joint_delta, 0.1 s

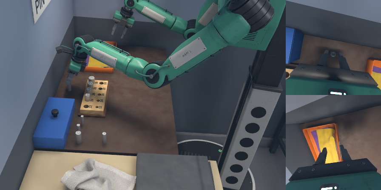R joints 20 14 -4 95 17 -95 85, 634 -303 125, 31 6 -95, -93 -18 -31, 45. L joints 39 1 -28 58 6 -75 35, 760 118 64, 37 6 -93, 19 -98 1, 35. Torso joints 796. Base. Camera 272 1252 899, 9 -80 -60, -98 -18 8

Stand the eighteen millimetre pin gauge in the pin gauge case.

L500498499485500514496500 B500500500
